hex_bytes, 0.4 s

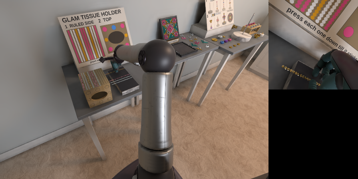R -129 544 718, -3 100 5, -40 -6 91, 0, tips 18 36 107, 19 58 107, 6 43 74, -10 40 66, -21 39 59. Base. Camera 579, 0 71 71, 100 0 0

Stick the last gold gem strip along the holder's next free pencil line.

7F27FE832800800800FFF800800800800800800800800800800800800800800800800800800
